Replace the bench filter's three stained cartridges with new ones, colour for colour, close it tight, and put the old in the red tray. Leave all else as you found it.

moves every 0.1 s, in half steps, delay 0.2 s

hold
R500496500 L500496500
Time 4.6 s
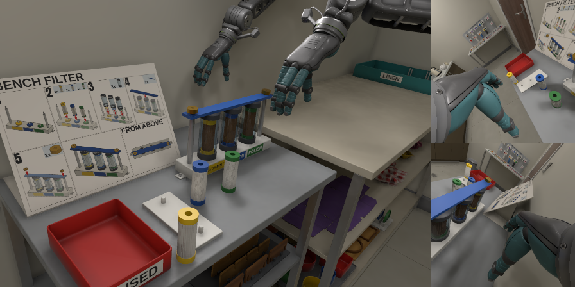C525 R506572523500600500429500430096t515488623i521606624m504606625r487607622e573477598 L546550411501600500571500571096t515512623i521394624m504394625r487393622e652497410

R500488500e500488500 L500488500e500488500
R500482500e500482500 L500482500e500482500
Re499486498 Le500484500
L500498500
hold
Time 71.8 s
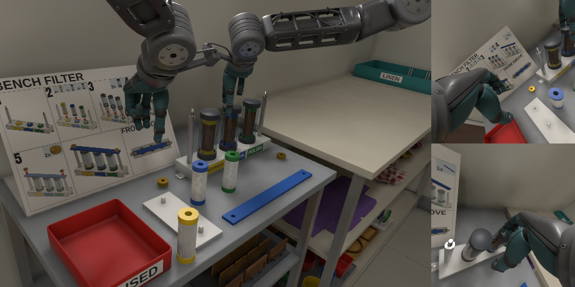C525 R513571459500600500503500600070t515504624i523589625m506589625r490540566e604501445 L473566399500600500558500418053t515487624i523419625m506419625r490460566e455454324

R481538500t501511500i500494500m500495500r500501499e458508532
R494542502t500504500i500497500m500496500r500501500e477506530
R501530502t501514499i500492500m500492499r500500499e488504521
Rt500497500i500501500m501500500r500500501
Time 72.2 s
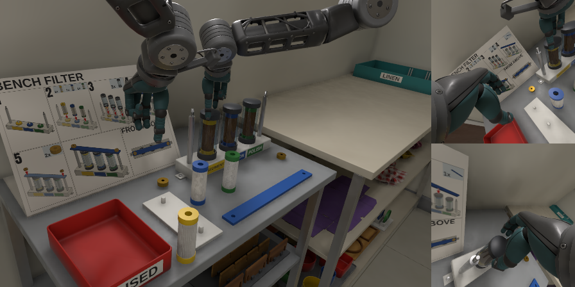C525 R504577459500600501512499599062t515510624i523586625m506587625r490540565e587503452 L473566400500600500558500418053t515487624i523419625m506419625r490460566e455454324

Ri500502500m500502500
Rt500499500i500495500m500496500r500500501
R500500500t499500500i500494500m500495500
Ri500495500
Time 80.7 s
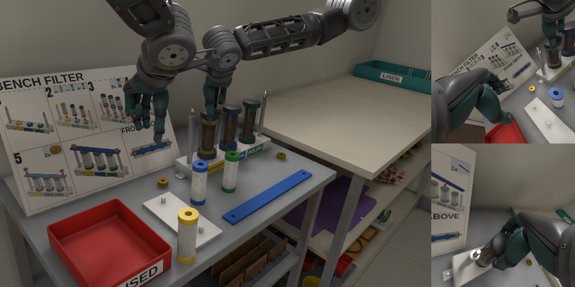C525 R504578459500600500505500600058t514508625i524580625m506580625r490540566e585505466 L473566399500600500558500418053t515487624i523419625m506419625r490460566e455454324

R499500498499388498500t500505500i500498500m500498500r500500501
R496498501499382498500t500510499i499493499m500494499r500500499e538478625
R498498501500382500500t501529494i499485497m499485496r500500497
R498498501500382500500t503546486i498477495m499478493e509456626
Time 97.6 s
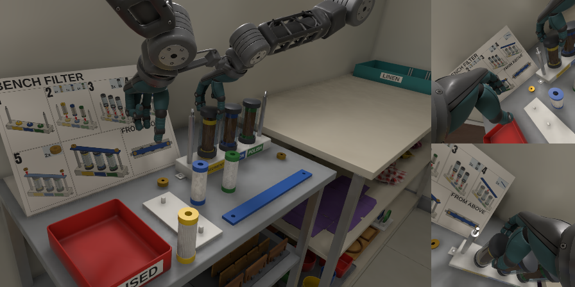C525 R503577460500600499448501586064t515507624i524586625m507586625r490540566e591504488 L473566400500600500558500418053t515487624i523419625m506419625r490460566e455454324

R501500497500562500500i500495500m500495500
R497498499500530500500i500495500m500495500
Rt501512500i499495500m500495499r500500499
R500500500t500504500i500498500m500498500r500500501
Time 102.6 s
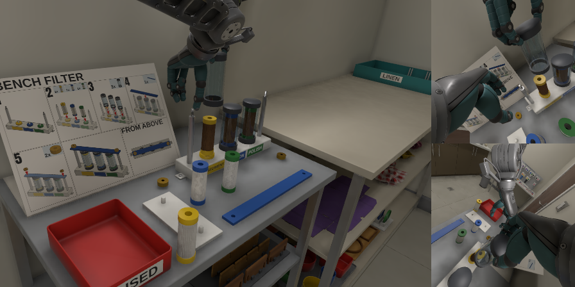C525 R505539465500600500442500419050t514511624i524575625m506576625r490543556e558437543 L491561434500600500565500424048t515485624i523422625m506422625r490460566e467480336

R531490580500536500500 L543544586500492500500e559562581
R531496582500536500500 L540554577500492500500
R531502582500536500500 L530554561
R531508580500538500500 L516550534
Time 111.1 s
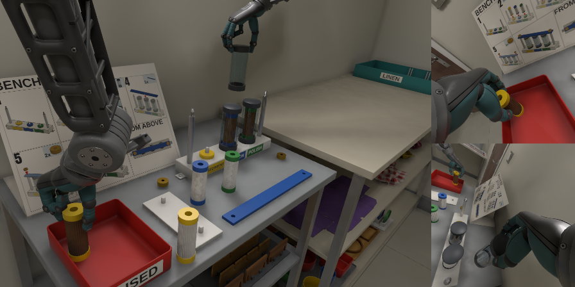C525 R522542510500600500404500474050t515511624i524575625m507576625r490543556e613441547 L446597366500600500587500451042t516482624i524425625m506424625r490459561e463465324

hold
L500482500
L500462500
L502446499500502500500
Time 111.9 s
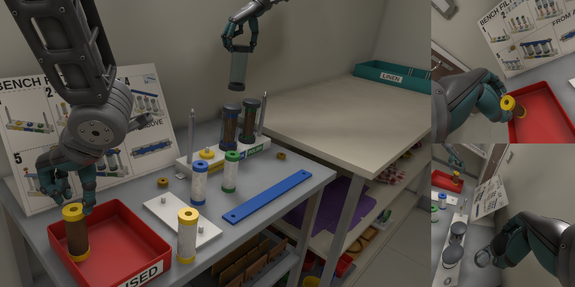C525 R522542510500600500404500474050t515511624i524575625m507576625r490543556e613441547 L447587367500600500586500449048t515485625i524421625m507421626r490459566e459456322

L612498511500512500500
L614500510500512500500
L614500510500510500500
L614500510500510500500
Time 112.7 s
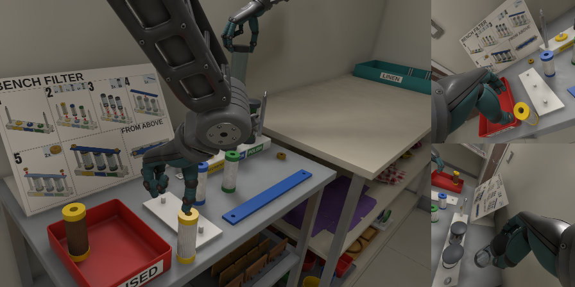C525 R522542510500600500404500474050t515511624i524575625m507576625r490543556e613441547 L490585371500600500578500437054t515488624i524419625m507419625r490459566e470463319

L509500501
Rt502522497i499490498m499489497
hold
hold
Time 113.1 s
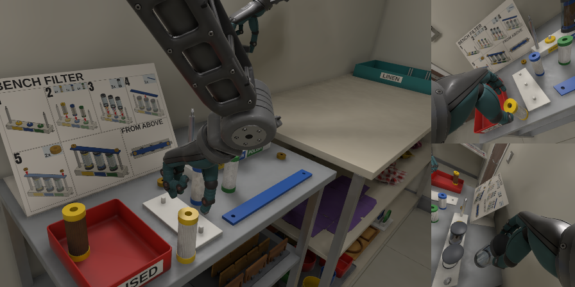C525 R522542510500600500404500474050t515511624i524575625m507576625r490543556e613441547 L496585371500600500577500436054t515488624i524419625m507419625r490459566e474466319

L499514498
L501530496
L501548496
L501554496t500493500i500505500m500505500
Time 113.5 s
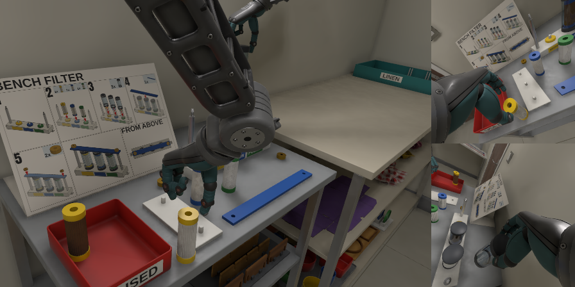C525 R522542510500600500404500474050t515511625i524575625m506576625r490543556e613441547 L496587371500600500577500436054t515488624i524419625m507419625r490459566e474466319

L499550496
L499540498i500505500m500505500
L499522498t501496500i500502500
L500508500t501486497i500507499m500507498r500500498
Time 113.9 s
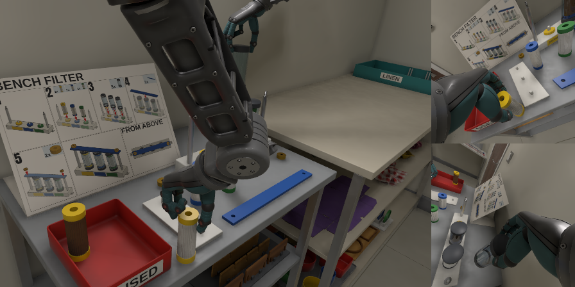C525 R522542510500600500404500474050t515511625i524575625m506576625r490543556e613441547 L496597370500600500577500436044t515482625i524423625m506423625r490459566e478472322

Lt500495499i500503500m500503499r500501500
Lt500499500i500504500m500504500r500500501
Lt500498500i500502500m500502500r500500501
Lt502483496i499508498m500507498r500499498
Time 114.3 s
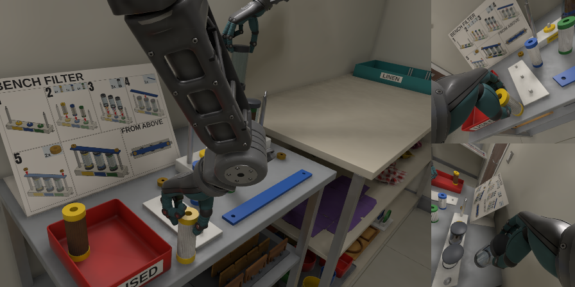C525 R522542510500600500404500474050t515511625i524575625m506576625r490543556e613441547 L496599370500600500577500436033t515475623i524427625m506428625r490460565e480474322

Lt503471490i498513497m499512496r500500497
L500498500t503470489i498514496m499513495r500500497
L500490500t503472490i498516496m499514495r500500497e490494501
L500478500t503475491i499516496m500513496r500500497
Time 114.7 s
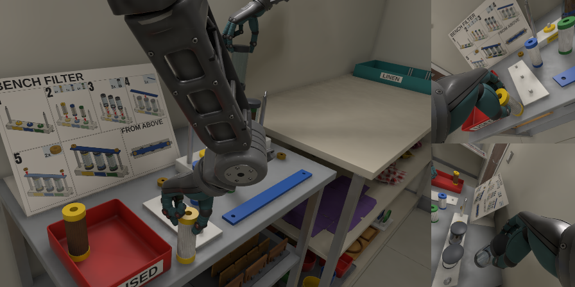C525 R522542510500600500404500474050t515511625i524575625m506576625r490543556e613441547 L496599370500600500577500436028t515472623i523428625m506430624r490459563e480474322

L500464500t503478493i499514497m500511497r500500497
L500456500t502481495i499511498m501509498r500499497
L500456500t502485496i499509498m500506498r500499497
L500464500t502489498i499507499m500505499
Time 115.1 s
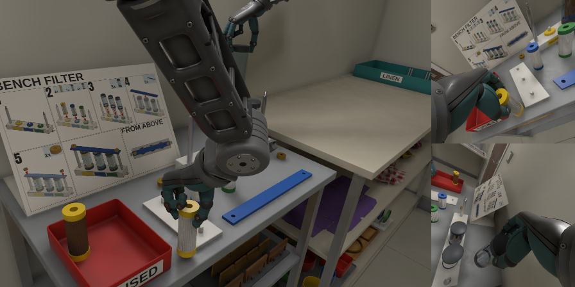C525 R522542510500600500404500474050t515511625i524575625m506576625r490543556e613441547 L496594370500600500577500436028t515473623i524429625m506430625r490459560e477472322

Rt500522497 L502480499t502492498i499505499m500503499r500499498
Lt501494499i499504499m500502499
L500500500t501496499m500501499r500499499
Lt501495499
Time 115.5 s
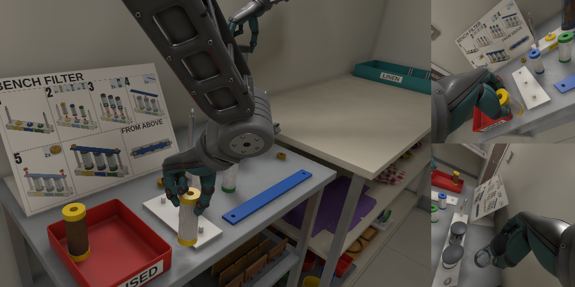C525 R522542510500600500404500474050t515511624i524575625m506576625r490543556e613441547 L496587370500600500577500436029t515474624i524428625m506430625r490458557e474467320

Lt501491498i499505499m500503499
L500490506t501486497i499508499m500505499
L501476521t501484496m500506499
L501454540500502500500i499510498m500507498
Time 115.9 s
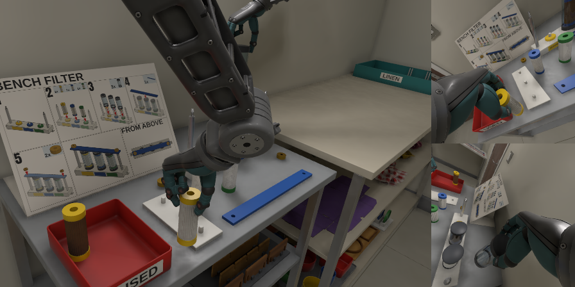C525 R522542510500600500404500474049t514511624i524575625m506576625r490543556e613441547 L496587370500600500577500436030t515474624i524428625m506430624r490457556e474467320

L504430558t502487497i499509498m500506498
L505416575500502500500t502490498i499508499m500505499
L506416583500504500500t501492498i499506498m501503499
L507426591t501494499i499505499m501502500
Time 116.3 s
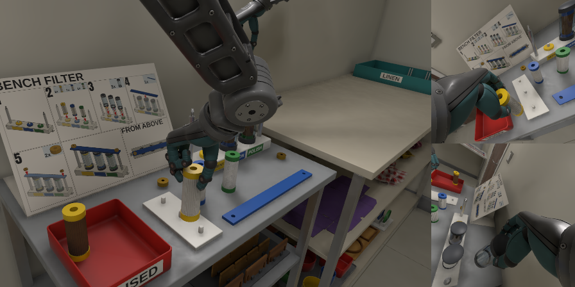C525 R522542510500600500404500474049t514511624i524575625m506576625r490543556e613441547 L497577379500600500576500435029t515473624i524429626m506430625r490457556e472464319

L508440599503504501500t501495499i499504499m500501500r500500501e501524515
L509458609t501495499m500501500e512546523
L509476616t501495499r500501502
Rt502521497 L510490617500502500500r500501502
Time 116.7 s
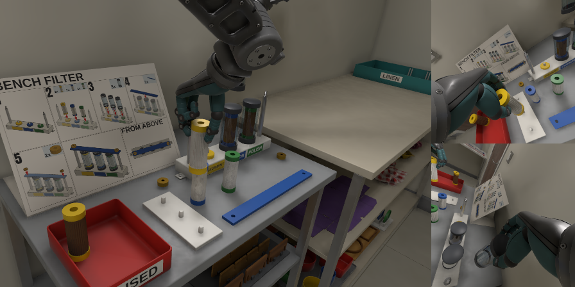C525 R522542510500600500404500474049t514511624i524575625m506576625r490543556e613441547 L498563398500600500575500433030t515475624i524429625m506430625r490457556e470464320

L511498619500504500500
L508504618500504500500t501494499
L508510618502504499500m500502499
L509520616e531572580
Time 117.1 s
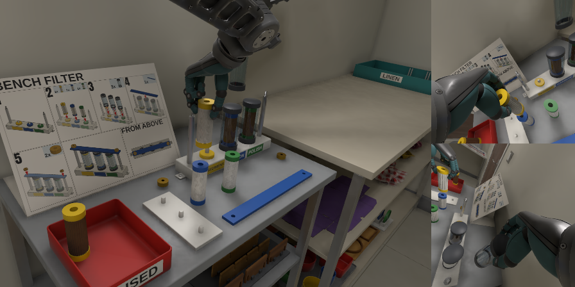C525 R522542510500600500404500474050t514511624i524575625m506576625r490543556e613441547 L500561421500600500573500432030t515475624i524429625m506430625r490458558e476478328

L508532612500502500500
L508542607500504500500t501493499r500500499
L508548601t501492498i499505499
L507548578r500499499
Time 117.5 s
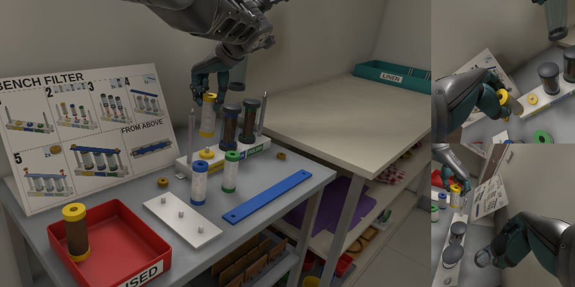C525 R522542510500600500404500474050t514511624i524575625m506576625r490543556e613441547 L502566444500600500572500431030t515475624i524429625m506430625r490458559e483493344

L504542547
L502530518i499506499m500503499
L499516504t501490498i499507499m500504499r500500499
Lt501489498
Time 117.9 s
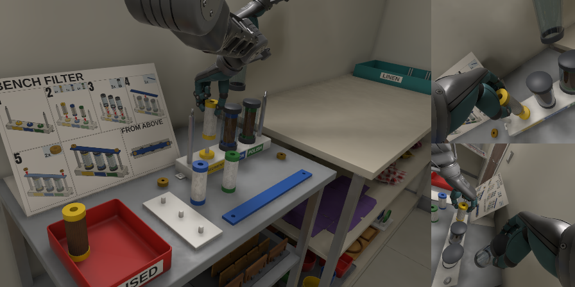C525 R522542510500600500404500474050t514511624i524575625m506576625r490543556e613441547 L503575458500600500571500430030t516474624i524429625m506430625r490457557e489501358

Lm500504499
Lt501490498
L500500500500502500500t501493499i499505499m500502500
L500512500t501495499i499504499m500501500
L498524501t501496499r500500501
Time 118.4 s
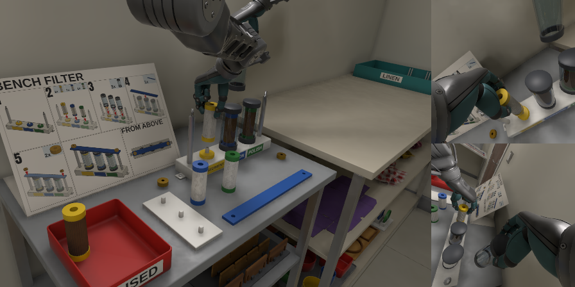C525 R522542510500600500404500474050t514511624i524575625m506576625r490543556e613441547 L503576459500600500571500430029t515474624i524429626m506430625r490457556e490501359

L500530500t501497500i500503500m500501500r500501503e500502511
L500528500e498502511
L498526501t500496499r500501503
L497526499t500494498i499504499
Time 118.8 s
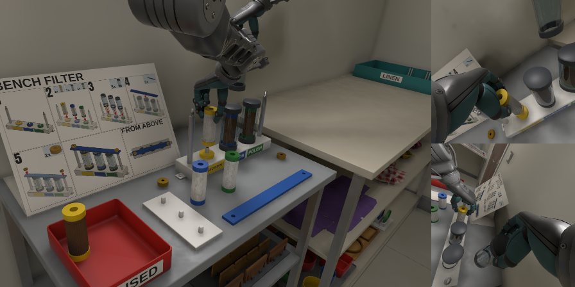C525 R522542510500600500404500474050t514511624i524575625m506576625r490543556e613441547 L503580459500600500571500429031t516475624i524428626m506430625r490458558e490501361

L497524497t501490498i499506499m500503499
L499524496t501485496i499508498m500506498r500499498
L499518496t502478494i498512497m500509497
Lt503477493i498514497m500510497r500499497
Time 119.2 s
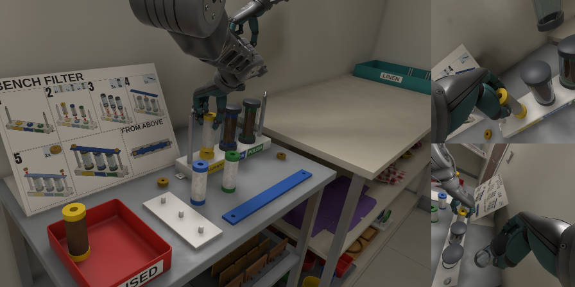C525 R522542510500600500404500474050t514511624i524575625m506576625r490543556e613441547 L503585459500600500571500429029t515474624i524429626m506430625r490459561e490502362

Lt503476492i498514496
Lr500499498
Lt503478493
L501506497t502489498i499507499m500505499
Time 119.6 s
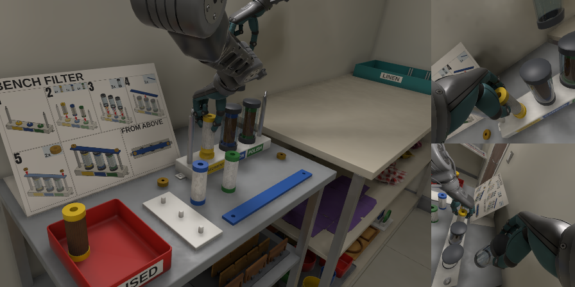C525 R522542510500600500404500474050t514511624i524575625m506576625r490543556e613441547 L503587459500600501571501429027t515472624i524429625m506431625r490457557e490502362

L500502500t500501500i500500501m500501500r500501501
Lt500502500i500498500m500498500
L500502500t500504500i500496500m500496500
L500494500t500507500i500494500m500493500r500501502
L501480502t500507500i500496500r500501505
L499468503i500499500m500497500r500501506
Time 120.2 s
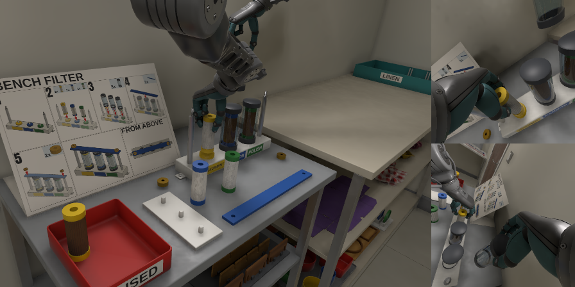C525 R522542510500600500404500474050t514511624i524575625m506576625r490543556e613441547 L503587459500600500571500429033t515476624i524426626m506429625r490458557e490502363

L501458504r500501505
L499456504t500488501i500513500m500512500r500501504
L501462502
L501474502t500488500i500513500m500512500
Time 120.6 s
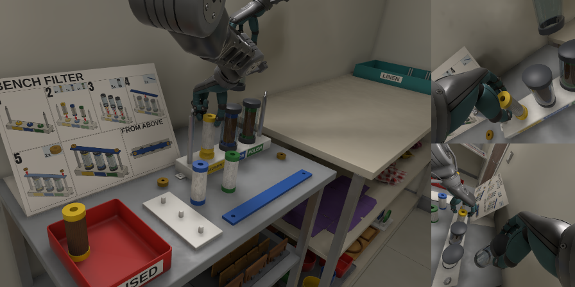C525 R522542510500600500404500474050t514511624i524575625m506576625r490543556e613441547 L503581459500600500571500429044t515482624i524423626m506424625r490459564e490502361

Lt501495498i500505499m500503499
Lt502480493i498512496m500510496r500500498
Lt501494499i499505499m500504499r500499500
Lt501484494i499509497m499509497r500500498
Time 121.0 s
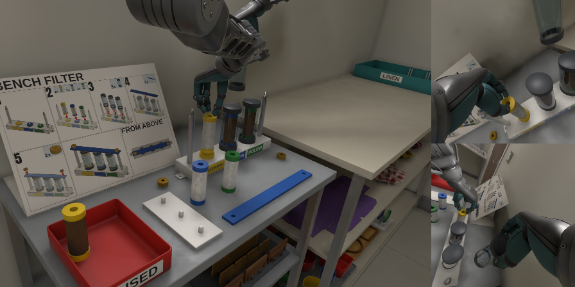C525 R522542510500600500404500474050t514511624i524575625m506576625r490543556e613441547 L503575460500600500571500429016t515469624i524438626m506437625r490460566e489501360

Lt503477488i498513495m499512494r500500497
L500504500t499510503i501494502m500496502r500500501
L499514498m501492504e496500506
L501520497
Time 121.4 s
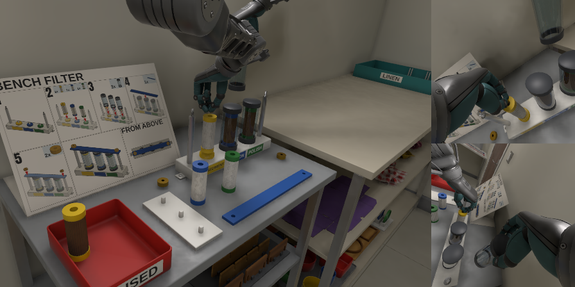C525 R522542510500600500404500474050t514511624i524575625m506576625r490543556e613441547 L503575460500600500571500429000t516453619i523446623m505447621r490460563e489501360

L501522496r500500501
L501528491
R500500500 L500530487t499504502
L500526487t500504502i501497501m500498501
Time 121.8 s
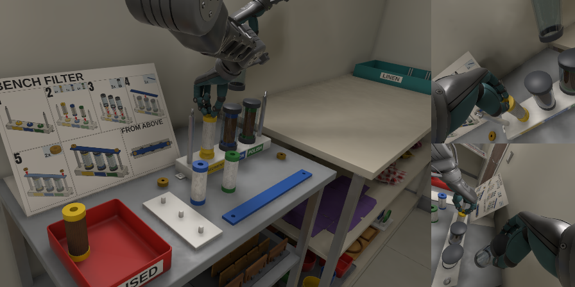C525 R522542510500600500404500474050t514511624i524575625m506576625r490543556e613441547 L503578460500600501571501429008t515464623i523441625m506440624r490460566e489501361

Lt500505502
Li501497501m500498501
Lt500507502
Li501496501
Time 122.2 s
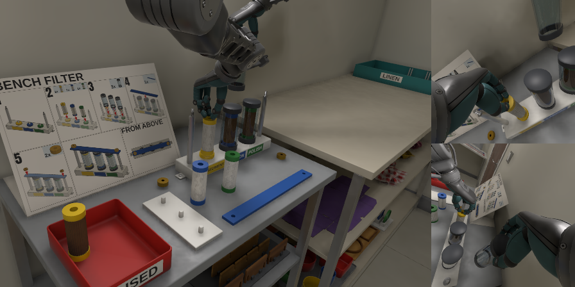C525 R522542510500600500404500474050t514511624i524575625m506576625r490543556e613441547 L503579459500600501571501429009t515464624i523441625m506440625r490460566e489501360

R501498497 L501524491t500508502
R495498485500494500500 L501512496m500498502
R488498466500488500500 L500496500t500509503
R476498438500478500500 L500480500i501495502m500497502
R468498416500472500500e430508512 L495464493t500504501i500499501
R461498403500466500500e410512509 L483448470500502500500t500496498i499502499m500501499
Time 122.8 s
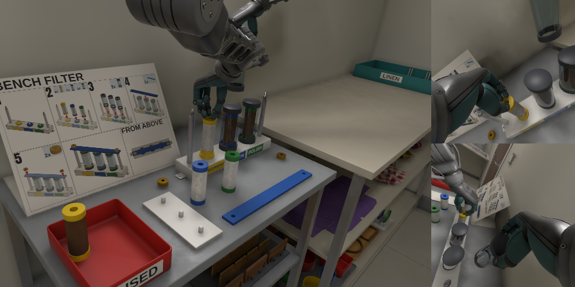C525 R521542507500600500405500470050t514511624i524575625m506576625r490543556e611441548 L503578459500600500571500429014t515468625i524438626m506439626r490460566e489501360

R461500401500464500500e402512505 L470440445500504500500t500499498i499500499m500498499
R461500401500464500500e397514498 L462440424500506500500t500512499i500486499m500486499e442452425
R461500403500466500500e393510491 L457448415500508500500t500518500i500481500m500481500
R463500407500466500500 L455464408500508500500
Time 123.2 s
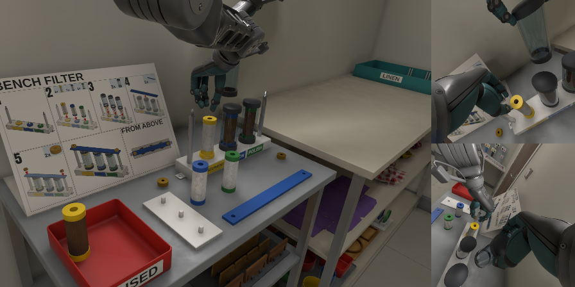C525 R514542489500600500414500450050t514511624i524575625m506576625r490543556e594444549 L500569454500600500570500428017t515470625i524438626m506438626r490460566e485498353

R465500413500466500500 L451478405500508500500
R470500428500468500500 L451490403500508500500
R475500441500472500500 L450498401500508500500
R481504454500480500500i498490498m501490496 L452508400500508500500
